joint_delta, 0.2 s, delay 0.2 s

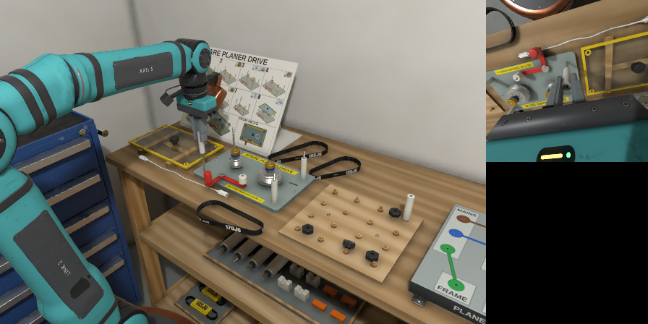R joints 2 -16 114 0 82 10, 489 -18 128, 0 0 -100, 22 98 0, 15. Camera -297 -589 612, 75 42 -51, 46 -89 -5

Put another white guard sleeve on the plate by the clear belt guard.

R500504544500452500485
